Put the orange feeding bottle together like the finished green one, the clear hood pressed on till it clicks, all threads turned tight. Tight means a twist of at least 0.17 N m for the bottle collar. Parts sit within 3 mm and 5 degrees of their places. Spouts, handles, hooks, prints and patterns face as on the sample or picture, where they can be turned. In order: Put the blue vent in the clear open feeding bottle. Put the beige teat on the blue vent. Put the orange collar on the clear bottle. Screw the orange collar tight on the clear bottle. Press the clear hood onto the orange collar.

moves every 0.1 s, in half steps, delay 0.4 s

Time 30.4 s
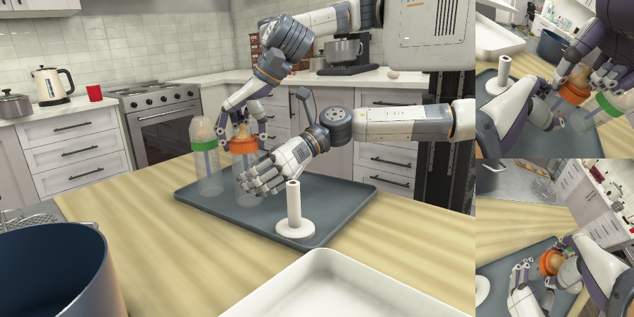C519 R502546408500600500406500534057t515511624i524582625m506584625r490540559l479540554e534493481 L502563408414544525528501596056t515488624i521418625m504416625r488419621l473421609e630540399

R500500500500506500500
Rr499502499
R500500500 Lt501479497r500503500
Rt500516499i499492500m500492499r500501500
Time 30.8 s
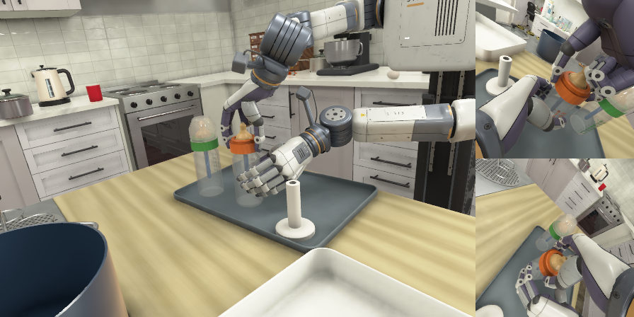C519 R502546408500600500428500569057t515511624i524583625m507584625r490541557l478541552e542493471 L502563408414544525528501596056t515488624i521418625m504416625r488419621l473421609e630540399

R500500500500498500500t500505500i500497500m500497500r500499500
Rt500499500i500501500m500501500
R498500500500498500500t500497500i500503500m500503500r500499500
R498500500500494500500t499495500i500505500m500505500
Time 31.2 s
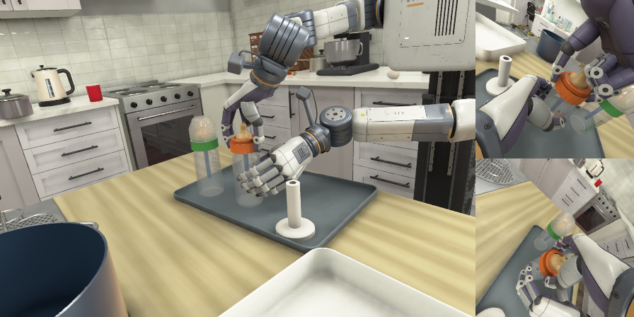C519 R502546408500600500429500570057t515511624i524583625m507584625r490543556l478542551e542493471 L502563408414544525528501596056t515488624i521418625m504416625r488419621l473421609e630540399

R500500500500478500500t499494500i499506500m500506500r500499504l501498502
R500500500500460500500m500503500l500499503
R498500500500436500500t500498500i500502500r500499507l501498506
R498500500500422498500e449500575
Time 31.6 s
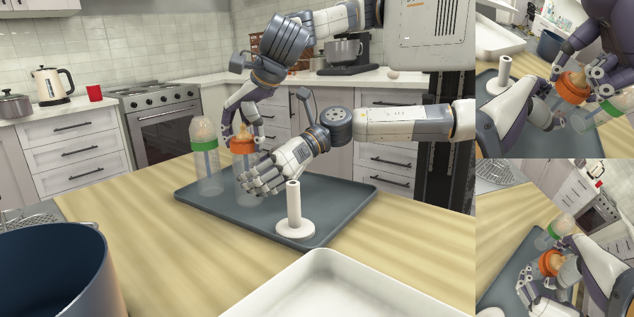C519 R502546408500600500427500568063t516508625i524586626m507587626r490542556l478542551e541493471 L502563408414544525528501596056t516488625i521418625m504416625r488419621l473421609e630540399

R500500500500414498500i500499500r500500504l500500503
R500500500500414500500r500500502l500500502
R500500500500412500500r500500502l500500502
R500498500500412500500r500500502
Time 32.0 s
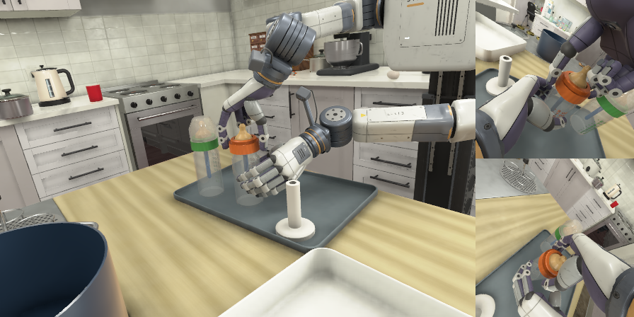C519 R502546408500600500406500535071t515504625i524590626m507590626r490540563l479539557e533493482 L502563408414544525528501596056t516488625i521418625m504416625r488419621l473421609e630540399

R500498500498414500500
R498500500498412500500
R499500502500412498500
R498500500500416498500t500504500i500496500m500495500
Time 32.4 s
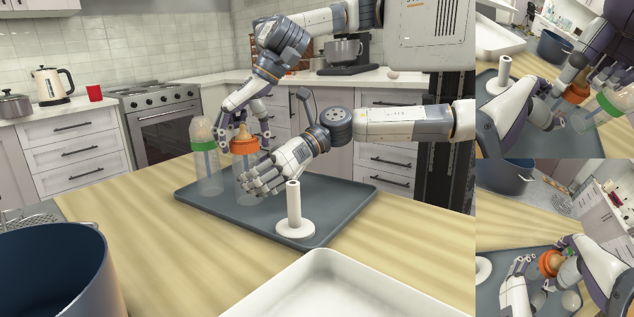C519 R502546408500600501403500475071t515504625i524589626m507590626r490540565l478539559e526492498 L502563408414544525528501596056t516488625i521418625m504416625r488419621l473421609e630540399

R498500500498426500500
R498500499498442500500t500504500i500496500m500495500
R498500499500466500500t500504500i500496500m500495500
R498502500500490498500t500504500i500495500m500495500
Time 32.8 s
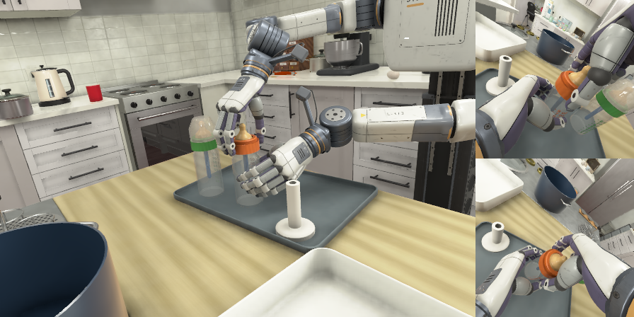C519 R502546408500600501434500425069t515504625i523588626m507589626r490540566l478539559e522491510 L502563408414544525528501596056t516488625i521418625m504416625r488419621l473421609e630540399

R500502500500518498500m500495500
R500502502500542500500i500499500m500498499
R502502500500564500500t501512500i500496500m500495499r500500498l501500498
R502502500500580500500t501520498i499492499m499491498r500500497
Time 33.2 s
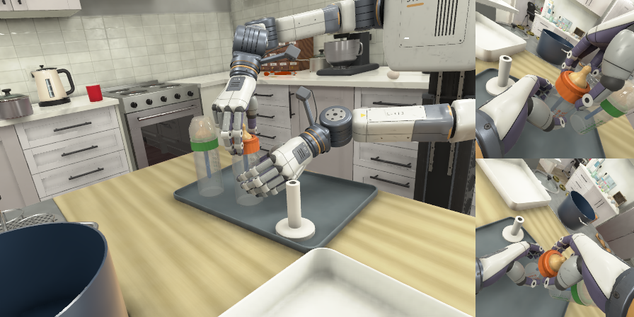C519 R502546408500600500456500410060t515508625i524583626m507583626r490540566l478539559e522492513 L502563408414544525528501596056t516488625i521418625m504416625r488419621l473421609e630540399

R500502498500588500500t501520498i499490499m499490498l501500497
R500502498502590500500t502520497i499489499m500488498r500500497
R500500498502590500500i499488499r500500497l500500498
R500500500502590500500l500500498
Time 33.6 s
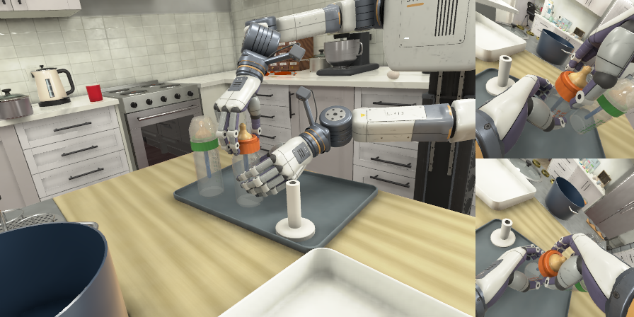C519 R502546408500600499426500433058t515510625i524583626m506583625r490540564l479539558e522491509 L502563408414544525528501596056t515488625i521418625m504416625r488419621l473421609e630540399

R500500500500588500500i499489499r500500497l500501498e534510421
R502500500500588500500
R502500500502588500500r500501497l500501498
R502500500502586500500
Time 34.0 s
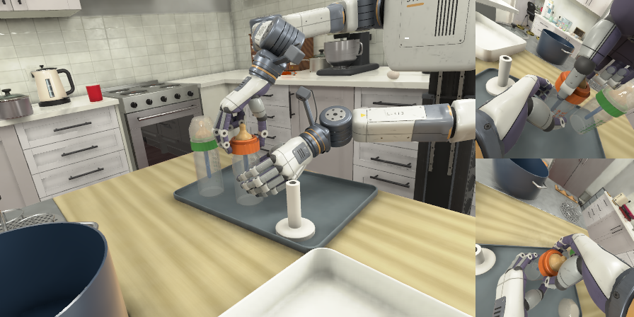C519 R502546408500600499401500489057t515511624i524583625m506582625r490540561l479539555e527491495 L502563408414544525528501596056t515488625i521418625m504416625r488419621l473421609e630540399

R502500500502576500500
R502500500502560500500t501516499i499492500m500492499l500500499
R502500500500532500500t500505500i500497500m500497500
Rt500499500i500501500m500501500r500500501l500500501
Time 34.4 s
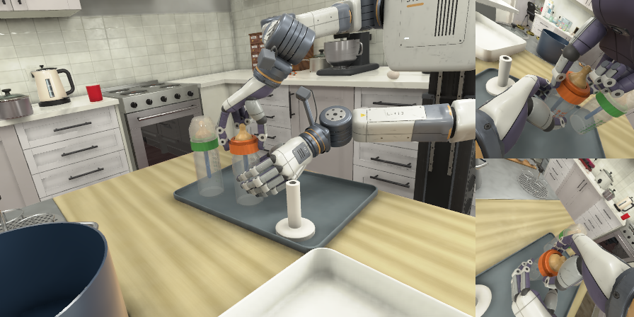C519 R502546408500600499412500547057t516510624i524582625m506582625r490541558l479541553e535493479 L502563408414544525528501596056t515488625i521418625m504416625r488419621l473421609e630540399

Rt500497500i500503500m500503500
R500500500500496500500t500495500i500505500m500505500
R500500500502478500500t499494500i500506500m500506500r500500502l501499502
R500500500500458500500t499496500i500504500m500504500r500500504l501498503
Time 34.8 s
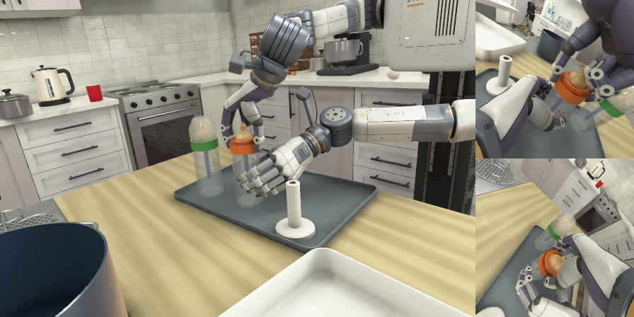C519 R502546408499600500428500570059t516509625i524583625m507583626r490541558l478541552e541493471 L503563408414544525528501596056t515488625i521418625m504416625r488419621l473421609e630540399

R498500500500436500500t500499500
R498500500500422500500i499500500r500500504l500499503e449500577
R498500500500414500500t500501500
R500500500500412498500l500500502
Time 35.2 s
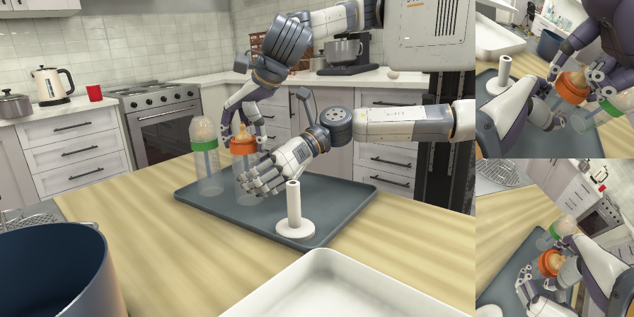C519 R502546408500600500419500559071t515504625i524590626m507589625r490541560l479540555e538493475 L502563408414544525528501596056t516488625i521418625m504416625r488419621l473421609e630540399

R500500500500412498500r500500502
R500500500500412500500l500500501
R500500500500412500500l500500501
R500500500500414500500r500499501
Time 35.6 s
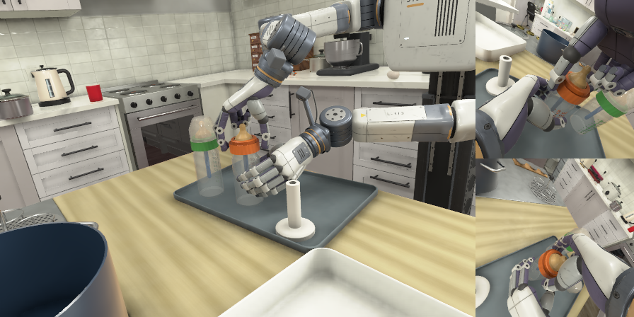C519 R502546408500600500400500505070t515504625i523590626m507590625r490541564l479539558e529492490 L502563408414544525528501596056t516488625i521418625m504416625r488419621l473421609e630540399

R498500500498414499500
R498500500498414499500t500504500i500496500m500495500
R498500500498426500500
R498500499498444500500t500504500i500496500m500495500
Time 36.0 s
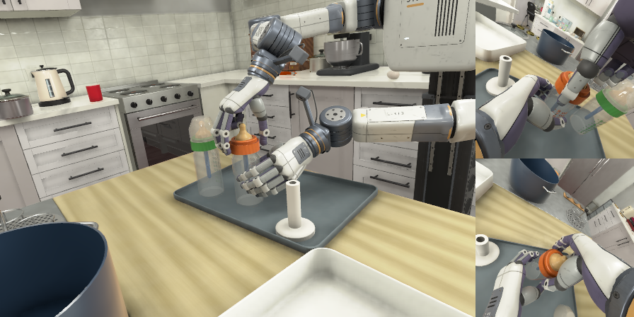C519 R502546408500600501415500447070t515504625i523590626m507590625r490541566l478539559e523491505 L502563408414544525528501596056t516488625i521418625m504416625r488419621l473421609e630540399

R498500499500466500500t500504500i500496500m500495500
R498502499500490500500t500504500i500496500m500495500
R500502500500518498500t499499500i500495500m500499500
R500502500500542498500i500495500
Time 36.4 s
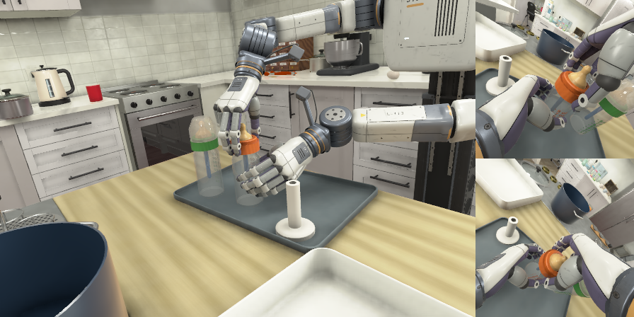C519 R502546408499600500452499412063t515508625i523586625m507585626r490540566l478539559e522491512 L502563408414544525528501596056t516488625i521418625m504416625r488419621l473421609e630540399

R500502500502564500500t500507500i500498500m500496499r500500499
R500502500502580500500t502516499i500495500m500492499r500500497l501501498
R500500500500588500500t501522498i499491499m499489498
R500500500500590500500i499490499r500500497l501501497
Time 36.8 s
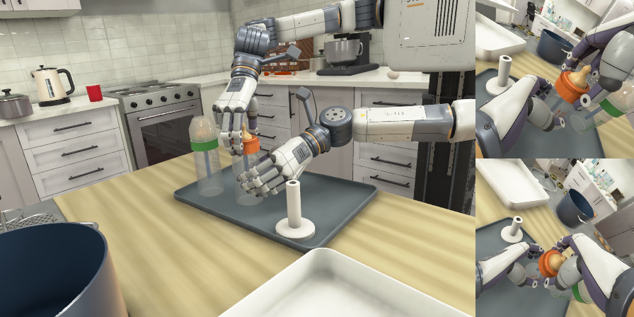C519 R502546408500600499446500416061t515507625i524583626m507584626r490540566l478539559e522491512 L502563408414544525528501596056t515488625i521418625m504416625r488419621l473421609e630540399

R500500500500590500500i499488499m500487498r500500497
R500500500500590500500l500500498e529512420
R500500498500588500500t501520498r500500497l500500498
R500500500502588500500l500500498
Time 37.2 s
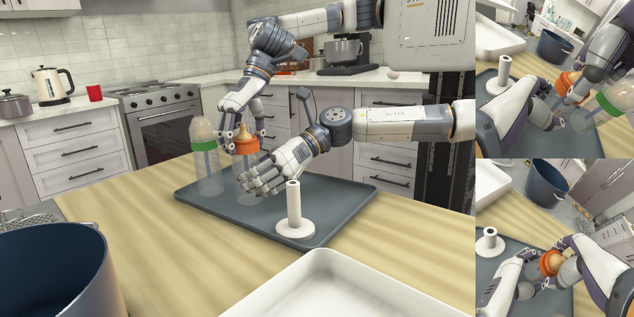C519 R502547408500600500409500459057t515511625i524582625m506583625r491540563l479540557e524491503 L502563408414544525528501596056t515488625i521418625m504416625r488419621l473421609e630540399

R502500500502588500500t501521497r500500497l500501498
R502500500502586500500
R502500500500574500500r499501498l500501498
R502500500500558500500
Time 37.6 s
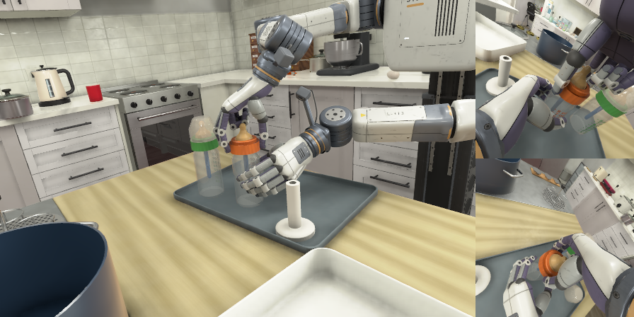C519 R502547408500600499402500519057t515510625i524581626m507582626r491540560l479540554e530493487 L502563408414544525528501596056t516488625i521418625m504416625r488419621l473421609e630540399

R502500501500534500500 Lt499479497r500502500
Rr500501499l500501499
hold
hold
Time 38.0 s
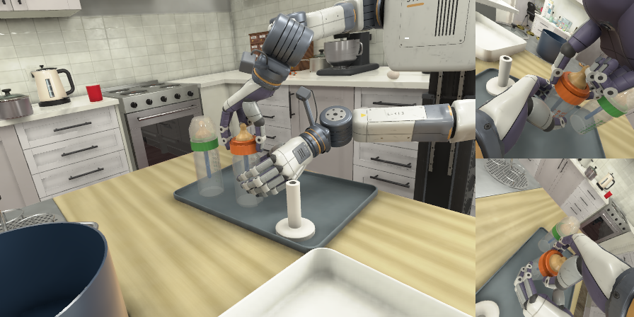C519 R502547408500600500425500566057t515510625i524582626m507582626r490540558l479541552e540493473 L503563408414544525528501596056t515488625i521418625m504417625r488419621l473421609e630540399

Rt500511499i499495500m500494499
R500500498500496498500t499500500i500499500m500499500l500499500
Rt500498500i500502500m500502500r500499501
R498500499500494498500t500496500i500504500m500504500
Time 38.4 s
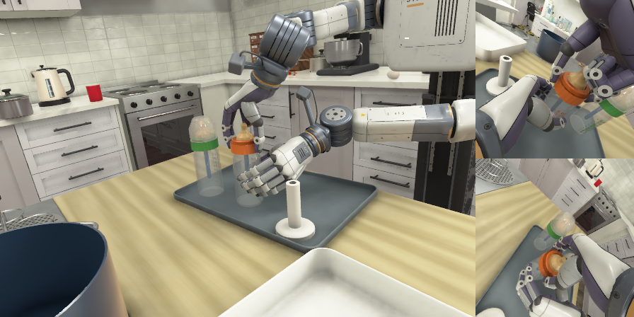C519 R502547409499600500429500570057t516510625i524582626m507582626r490541557l478542551e542493471 L503563408414544525528501596056t515488624i521419625m504416625r488419622l473421609e630540399

R498500499500478500500t500494500i500507500m500507500r500499502l500500501
R498502500500458500500t500496500i499506500l500500502
R498500500500436500500i499503500m499503500r500501505l501498505
R498500500500422500500r500500504l501499503
R500500500500414500500t499501500e451498583
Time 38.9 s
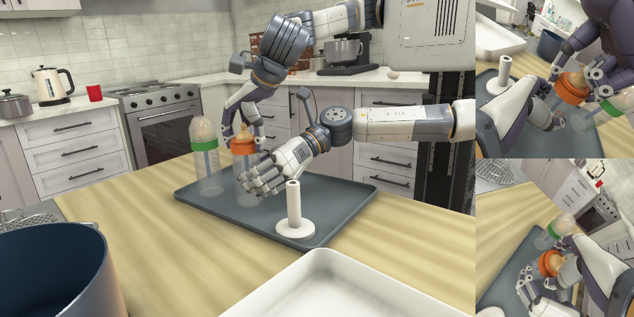C519 R502546408500600500427500568063t516507625i524585626m507586626r490540558l478541552e540493472 L502563408414544525528501596056t515488624i521418625m504416625r488419622l473421609e630540399

R500500500500412500500r500500502l500500502
R500500500500412500500r500500502
R500500500500412500500r500500502
R500500500500412498500r500500502l500500502
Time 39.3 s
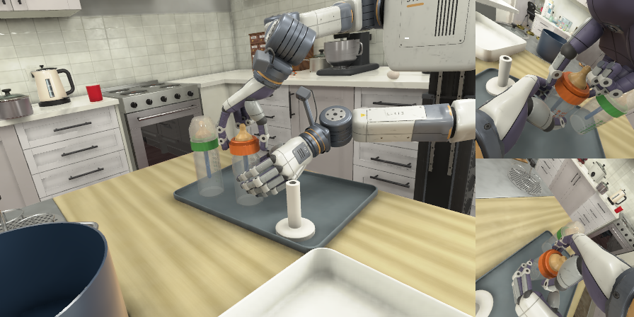C519 R502547408500600500404500529071t516504625i524590626m506590626r490540562l479540556e531492486 L502563408414544525528501596056t515488624i521418625m504416625r488419622l473421609e630540399

R498500500498414499500r500500502
R498500500498414499500
R498500500500414500500t500504500i500496500m500495500l501500501
R498498499500426500500
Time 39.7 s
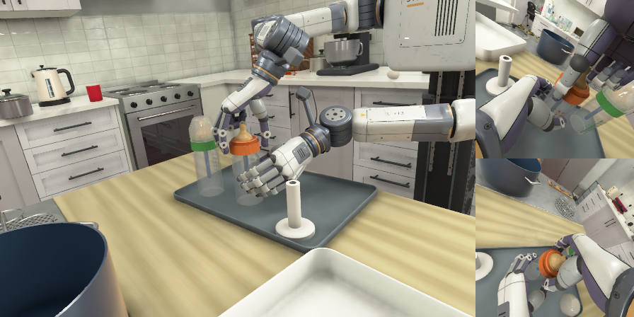C519 R502547408500600501408500460070t515504625i523590626m506590626r490540565l478539558e524491502 L502563408414544525528501596056t515488624i521418625m504416625r488419622l473421609e630540399

R498500499498442500500t500504500m500495500
R500502498498468499500t500504500i500496500m500495500
R500502500500490498500i500496500m500495500
R500502500500518500500t500499500i500496500m500495500
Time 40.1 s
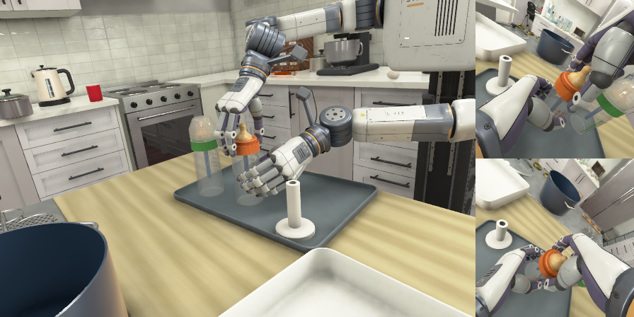C519 R502547408500600501440500420066t515506625i523588626m506588626r490540566l479539559e522491511 L502563408414544525528501596056t515488624i521418625m504416625r488419622l473421609e630540399

R498502500500542500500i500496500m500500499
R500502500500564500500t500505500i500499500m500498499
R500502500502580500500t501514499i500496499m500494498r500500497l500500498
R500502500500586500500t501521498i499491499m500490498
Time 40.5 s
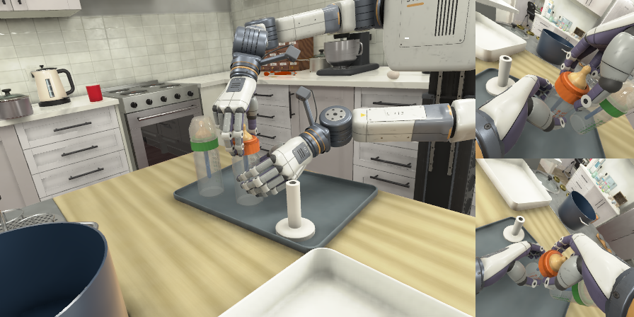C519 R502547408500600500456500410060t515509625i523583626m506583626r490540566l479539559e522492512 L502563408414544525528501596056t515488624i521418625m504416625r488419622l473421609e630540399

R500500498500588500500i499490499m500489498l500500497
R500500500500588500500t501520498i499488499m500487498r500500497
R500500500500590500500l501501498
R500500500500590500500r500500497l501501498
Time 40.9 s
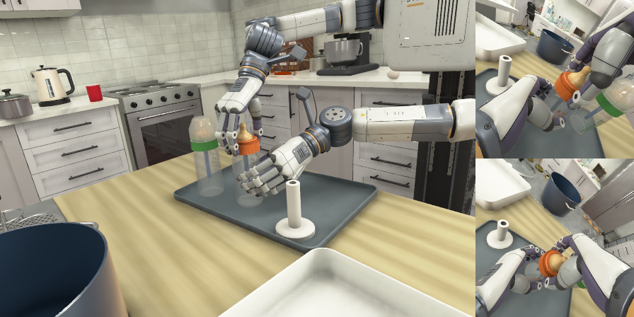C519 R502547408500600500420500439058t515510624i524583625m506583625r490540565l479540558e523491506 L502563408414544525528501596056t515488624i521418625m504416625r488419622l473421609e630540399

R500500498502588500500t501521497r500500497l500501498
R500500498502588500500
R502500500500586500500r500501497l500500498
R502500500500576500500
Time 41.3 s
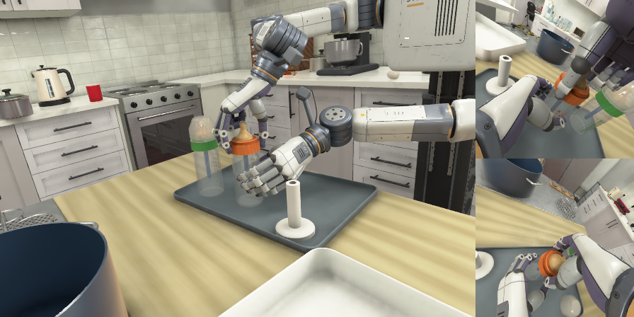C519 R502547408500600499400500496056t515510625i524581625m506582625r490540561l479540556e528492491 L502563408414544525528501596056t515488624i521418625m504416625r488419622l473421609e630540399

R502500500500558500500t500516498i499492499m500491498l500500499
R502500500502532500500t500505500i500497500m500497500r500500501
R500500500t500499500i500501500m500501500l500500501
Rt500497500i500503500m500503500r500499501
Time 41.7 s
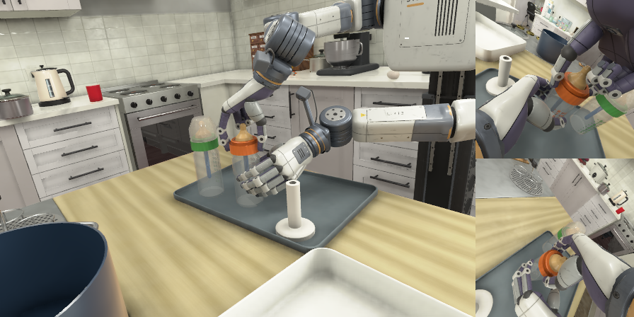C519 R502547408500600499416500554056t515510624i524581625m506582625r491541558l479541553e538492475 L502563408414544525528501596056t515488624i521418625m504417625r488419622l473421609e630540399

R500500498498494500500t500495500i500505500m500505500 Lt501479497
R500500498498478500500t500494500i499507500m500506500r500500502l500500502
R498500500500458500500t500497500i499507500r500500502l500500503e464504546
R497500503500436500500i499503500m500502500r499501505l500500503
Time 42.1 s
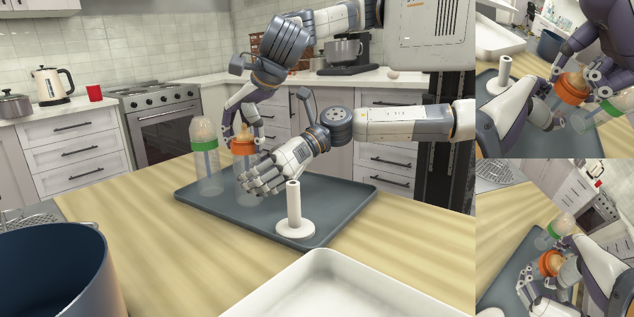C519 R502547408500600500428500570059t515508625i524583625m507583625r491541559l478541553e542492470 L503563408414544525528501596056t515488624i521418625m504416625r488419622l473421609e630540399

R498502500500420500500
R500500500500414500500i500498500r499500503l500500502
R500500500500414498500r500500502
R500500500500412500500r500500502
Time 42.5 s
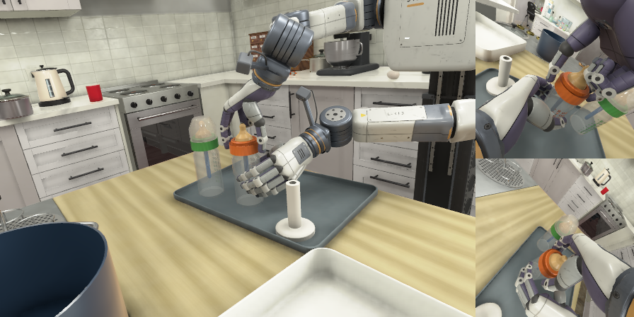C519 R502547408500600500416500554071t515504625i524591625m507590625r491540561l478540556e536493478 L502563408414544525528501596056t516488624i521418625m504416625r488419622l473421609e630540399

R500500500500412500500r500500502l500499501e469504580
R500500500500412500500
R498500500500414498500l501499501
R498500500500414498500
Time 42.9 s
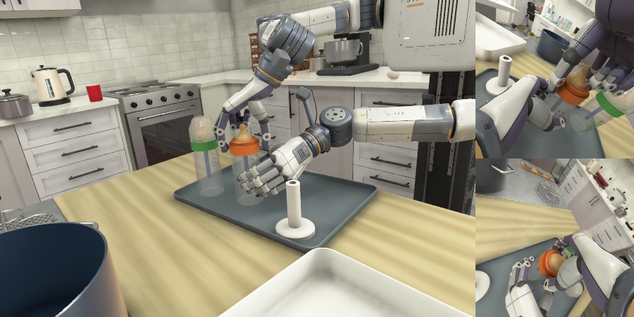C519 R502547408500600500400500498070t515504624i523589625m507590625r490541565l478540558e527491494 L502563408414544525528501596056t516488624i521418625m504416625r488419622l473421609e630540399

R498500500498414499500t500505500i500495500m500495500
R500500500498426500500
R498500500498442500500i500495500m500495500
R500502498500466500500t500504500i500495500m500495500
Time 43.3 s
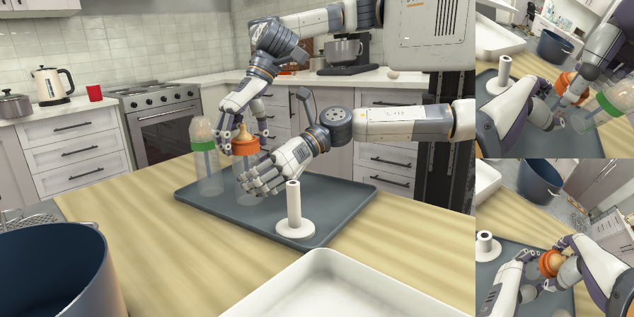C519 R502547408500600501419500441070t515504624i523589625m507590625r490541566l478539559e523491508 L502563408414544525528501596056t516488624i521418625m504416625r488419622l473421609e630540399

R498502500500490498500t500504500i500495500m500495500
R500502500500518498500t500501500i500499500m500499500
R500502500500542500500t500509500i500497500m500497499r500500499l500500499
R500502500502564500500t501517499i499493500m500493499r500500497l500500497
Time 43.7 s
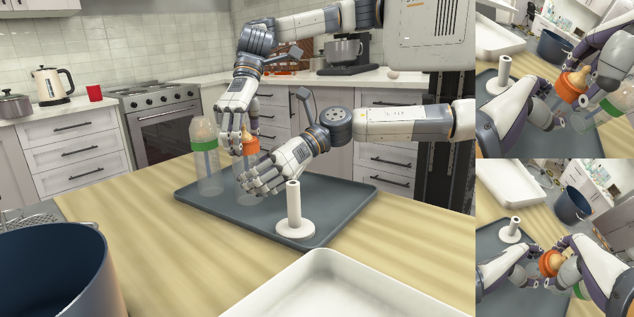C519 R502547408499600500455499411061t516508624i523584625m507585625r490541566l479539559e522492513 L502563408414544525528501596056t516488624i521418625m504416625r488419622l473421609e630540399

R500502500500580500500t501521498i499490499m499490498
R500502500500588500500r500500497l501501497
R500502498500590500500t501520497i499488499m500488498r500500497l501501498
R500502498500588500500l501501498
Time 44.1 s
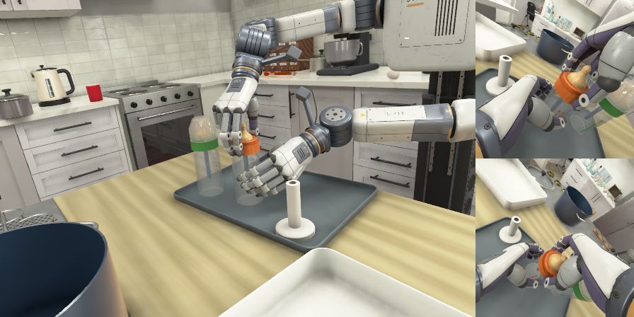C519 R502547408500600500441500419059t515510625i524583625m507584625r490541566l479539559e522491510 L502563408414544525528501596056t516488624i521418625m504416625r488419622l473421609e630540399

R500502500500590500500r500500497l500500498
R500500500502590500500i499489499l500500498
R500500500502590500500r500501497l500500498 Lt499479497
R501500498502588500500
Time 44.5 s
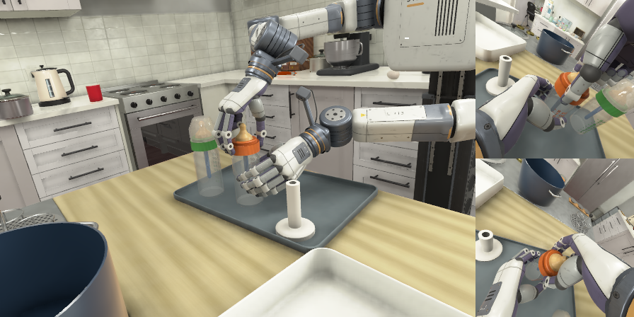C519 R502547408500600499406500466057t515511624i524582625m506583625r490540562l479540555e525492499 L502563408414544525528501596056t516488624i521418625m504416625r488419622l473421609e630540399

R502500500500586500500t502521497r500501497l500501498
R502500500500574500500
R502500500500558500500
R500500500500534500500r500501499
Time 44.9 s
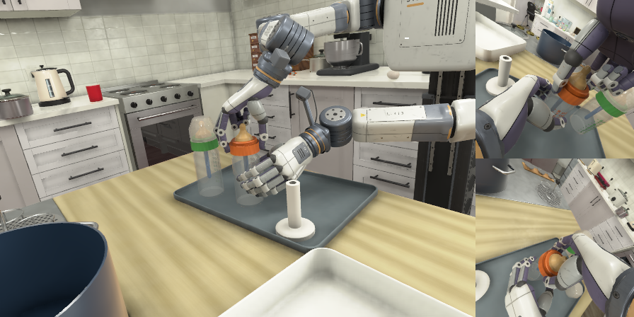C519 R502547408500600500406500534057t515511624i524582625m507583625r490541558l479541553e533492483 L502563408414544525528501596056t515488624i521418625m504417625r488419622l473421609e630540399

hold
hold
R500500500
hold
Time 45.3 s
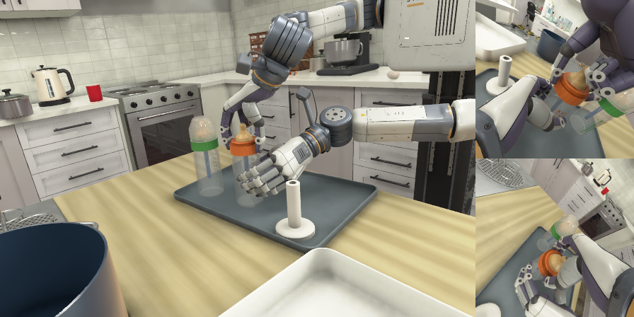C519 R502547408499600500427500568057t516511624i524582625m507583625r490541557l478541551e541493471 L502563408414544525528501596056t515488624i521418625m504417625r488419622l473421609e630540399

Rt500510499i499494499m500494499 Lt501470494i500516498m500508499r500503500
R500500500500498498500t499500500i500499500m500499500 Lt501468493i500517498m500509499r500504500
Rt500498500i500502500m500502500 Lt501467492i500518497m500510499l500501500
R500500498500498500500t500496500i500504500m500504500 Lt501467492
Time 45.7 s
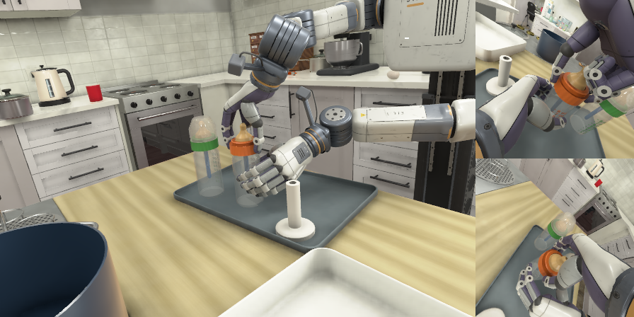C519 R502547408499600500429500570057t516511624i524582625m507583625r490542556l478541551e542493471 L502563408414544525528501596056t515488624i521418625m504416625r488419622l473421609e630540399

R500502498500488500500t499494500i500507500m500507500r500499502l500499501
R500502500500470500500t499495500r500497503l501497503
R499500502500448500500t499498500i500503500m500503500r500499506l501498505
R498500500500428500500r500499504l500499503
R498500500500416500500m500499500r500500503l500500502e449500577
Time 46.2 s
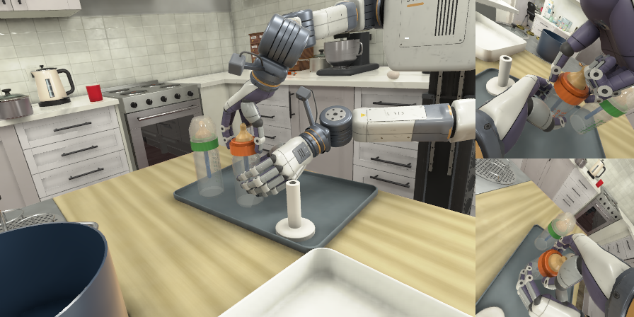C519 R502547408500600500427500569063t516507624i524585625m507586625r490542556l478541551e541493472 L502563408414544525528501596055t515487624i521418625m504416626r487419622l473421609e630540399

R500500500500412500500r500500502l500500502
R500500500500412500500r500500502
R500500500500414500500r500500502
R500500500500412500500r500500502l501500502
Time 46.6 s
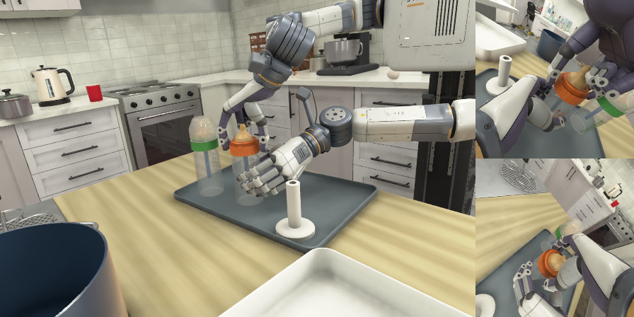C519 R502547408500600500404500528071t515504624i524590625m507590625r490540562l478539555e532492484 L502563408414544525528501596055t515487624i521418625m504416626r487419622l473421609e630540399

R500500500500412498500r500500502
R498500500500412498500
R498498500498414499500l500500501
R498500500498422500500t500505500i500495500m500495500
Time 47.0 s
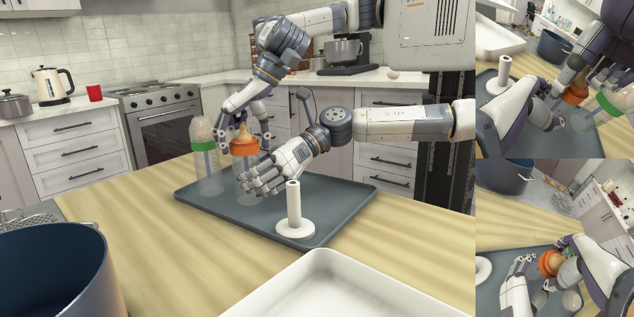C519 R502547408500600500403500475070t515504624i524590625m507589625r490540564l478539557e525491500 L502563408414544525528501596055t515487624i521418625m504416626r487419622l473421609e630540399

R498500499498434500500
R498500499498454500500t500505500i500495500m500495500
R498500499500476498500t499505500i500495500m500495500
R500502500500504498500i500495500m500495500
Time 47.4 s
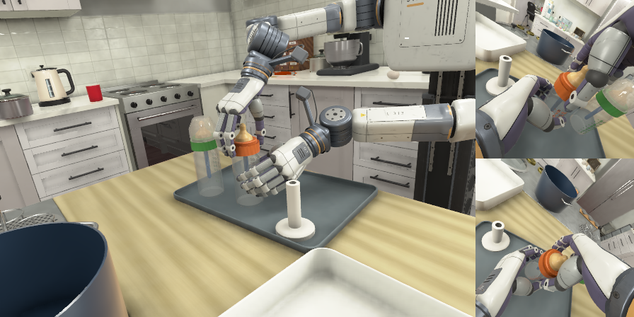C519 R502547408500600500439500421069t515505624i524589625m507589625r490540566l479539559e522491511 L502563408414544525528501596055t515487624i521418625m504416626r487419622l473421609e630540399

R500502500500532500500t500504500i499498500m500498500
R500502500500556500500t501517499i499493500m500493499r500501498l500501498
R500502500502576500500t503529495i499487499m499487497r500500497l501500497
R500502500502588500500t503532494i499484498m499484496l501500497
